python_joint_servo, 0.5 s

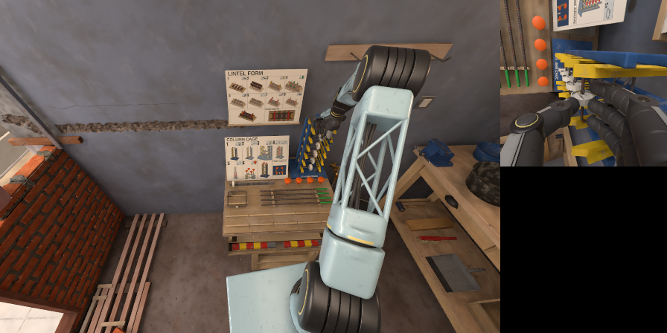R joints 27 45 0 83 11 35 -29, 835 -363 377, 32 -4 -95, 94 -11 32, 12, tips 0 -18 176, 30 17 178, 0 17 178, -30 17 178. Torso joints 729. Base. Camera 18 190 1080, 67 -11 -74, -16 -99 0
arm.servo_j([0.476, 0.787, 0.003, 1.451, 0.192, 0.606, -0.503])
arm.gripper.move(0.012)
arm.move_thumb(0.000, -0.018, 0.176)
arm.move_index(0.030, 0.017, 0.178)
arm.move_middle(0.000, 0.017, 0.178)
arm.move_ring(-0.030, 0.017, 0.178)
torso.move(0.729)
base.move(0.000, 0.000, 0.000)

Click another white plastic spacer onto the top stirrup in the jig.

arm.servo_j([0.480, 0.815, 0.008, 1.443, 0.194, 0.591, -0.507])
arm.move_thumb(0.000, -0.019, 0.176)
arm.move_index(0.030, 0.016, 0.178)
arm.move_ring(-0.030, 0.016, 0.178)
